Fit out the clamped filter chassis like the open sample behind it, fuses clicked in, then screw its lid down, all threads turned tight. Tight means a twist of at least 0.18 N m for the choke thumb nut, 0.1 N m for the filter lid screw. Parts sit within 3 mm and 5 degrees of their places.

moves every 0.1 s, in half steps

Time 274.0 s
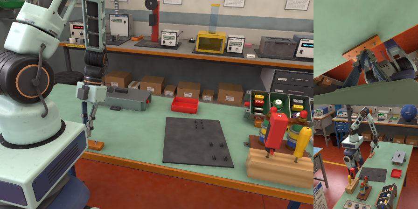C526 R438619435485595473586498448009e454472419

R524434545501536488500
R535448564503552484500
R544468578505560482500
R548482584505566480500
R549488586507570482500
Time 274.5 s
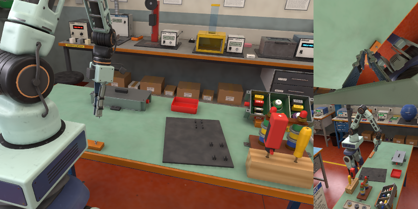C526 R447607450488598481557491418009e449467413

R549488588509572483500
R551486589509572483500
R551486587509572485500e485510525
R549486588511572489500e485512527
R549486586514570491500e491514524
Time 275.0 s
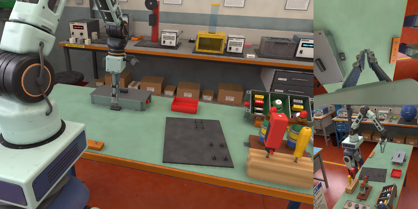C526 R460603473494600494492494400009e446471420

R551486587514574491500
R551486587514574493500
R549486588514572497500
R549486586516572499500
R551486587516572501500
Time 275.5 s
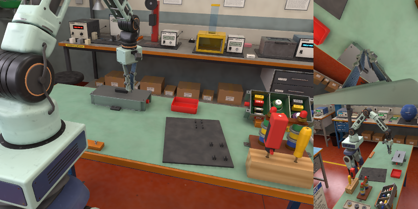C526 R475599499500599511426507433009e445476428

R549486586518570503500
R549486588518572505500
R549490586518572507500
R546502580519566509500
R544518576519562509500
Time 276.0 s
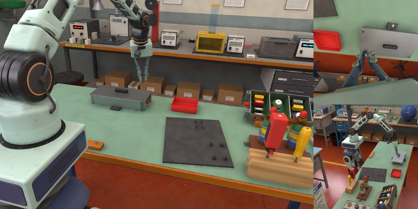C526 R488596522506597524400507493009e446486438

R535542562517550509500
R527558549514540507500
R517558527508524504500
R507550512504510502500
R502538502
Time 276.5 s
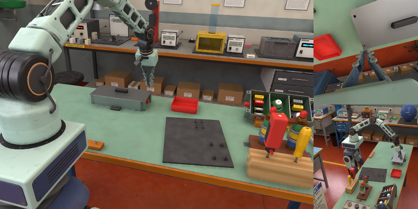C526 R495608533509595531403501524009e449499447

R500524500
R500510498500500500500
hold
R500500500
hold
hold
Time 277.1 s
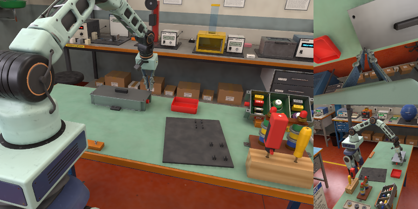C526 R495612533509595531403501525009e450500447

R500504500
R502506498502498500500
R502510498
R502512500
R500516500
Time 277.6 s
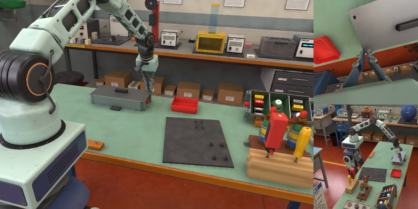C526 R495614533508594532403500524009e451501447

R500514500
R500508500
hold
hold
R500502500500500500510
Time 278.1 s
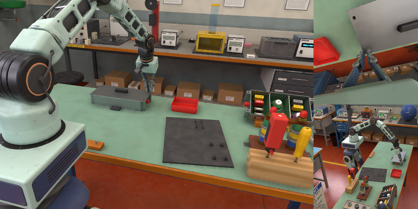C526 R495616533508594532403500524010e451502448

hold
hold
hold
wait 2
R498486500500502500500
R496468496500504500500
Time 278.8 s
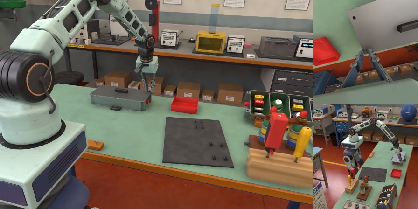C526 R495615533508594532403500525020e451501448

R491444480498514504500
R484432463494526508500
R475442443493542512500
R466464426491554515504e441452479
R459482412489564515500e435456479
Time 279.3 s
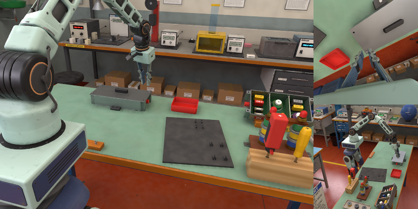C526 R490601521509596526415494552020e441488441

R455492404487568515500
R455500400487572513500
R455502400487574511500
R453502402486574509500
R455502400486574507500
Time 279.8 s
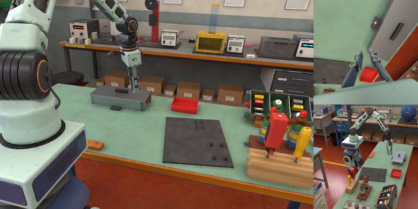C526 R477601496509599510465494593024e425479435

R455502400486574503500
R455500402486574501500
R455500404486572499500e435494479
R457502404488572497500
R455502402488572493500
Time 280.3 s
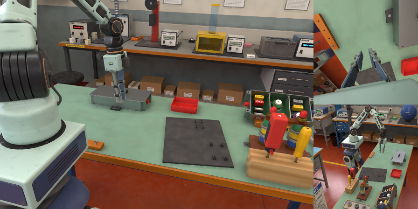C526 R465601469509599493532503595024e409475428

R455500404487572491500
R455500402485572489500
R455502402487570487500
R459510410489566487500
R462522418489560485500
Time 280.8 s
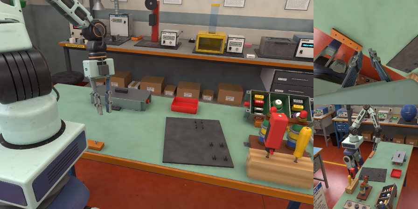C526 R454602446510597479580505560024e393475421

R470540433489548487500
R477554449491536490500
R488558469496522494500e480544539
R493550484498510496500e490536535
R498536496500504498500e499524526
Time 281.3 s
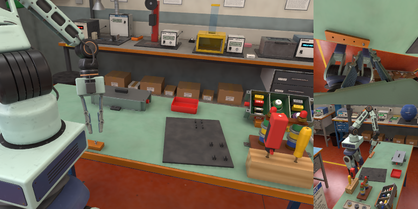C526 R447615432510595469596499528024e385486428

R500522500
R500510500
hold
hold
hold
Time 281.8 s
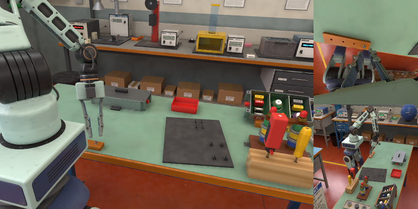C526 R447618432510595469596499527024e385487430

R498508500
R496516500498500502500
R498526500
R498532502
R498528500
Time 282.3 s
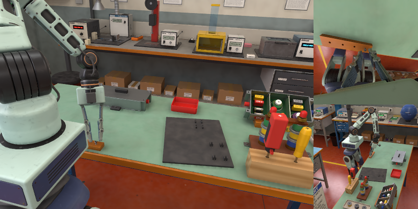C526 R446623432509594468596500527024e386491434

R500520500
hold
R500502500
hold
R500500500500500500476
hold
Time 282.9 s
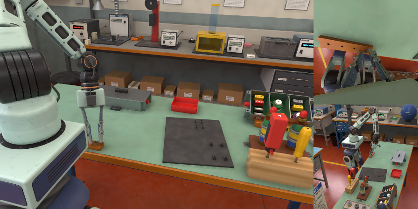C526 R446626432509595469596500527024e387492435

hold
hold
hold
hold
hold
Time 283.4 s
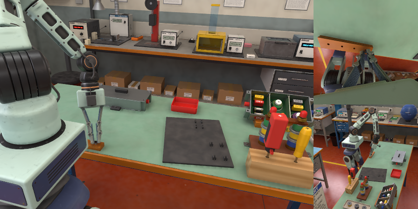C526 R446626432509594469596500527009e387492435

hold
R500484500
R502466502
R507442512500496502500
R513428527502490502500
